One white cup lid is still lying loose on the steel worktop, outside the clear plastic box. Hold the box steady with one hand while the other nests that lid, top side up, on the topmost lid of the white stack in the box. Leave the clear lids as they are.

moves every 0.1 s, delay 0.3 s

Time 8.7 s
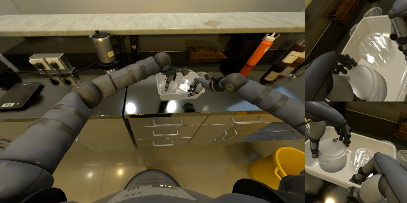C551 R552612358453588498494499600003t515534624i520550625m504553624r487553622l471552610e628572272 L527612375500600499449499414085t515504625i521404626m504404625r488408621l472407608e443571317

L500500500t500499500i500501500m500501500
Lt500501500i500499500m500499500r500499500l500499500
Lt500502500i500498500m500497500r500497500l500498499
Lt500503500i500497501m500496500r500496500l500497499
Lt500504499i500496500m500495500r500495500l500496498
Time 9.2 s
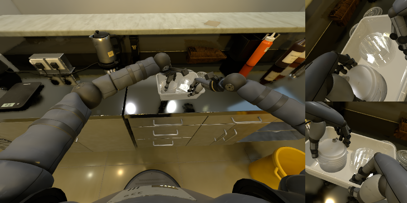C551 R552612358453588498494499600003t515534624i520550625m504553624r487553622l471552610e628572272 L527611375500600499449499414087t515505625i521403626m504403625r488408622l472406607e443571317

Lt500504499i500494499m500492500r500490500l500490495
Ri500499499r501499500l499499500 Lt500504499i500495498l499490495
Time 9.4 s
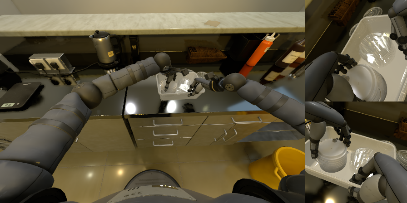C551 R552612358453588498494499600003t515534624i520550625m504553624r487553622l471552610e628572272 L527612375500600499449499414092t515507625i521401626m504401625r487405622l473406607e443571317

Lr500493500l499493496
Li500497499m500499500r500496500l499496498
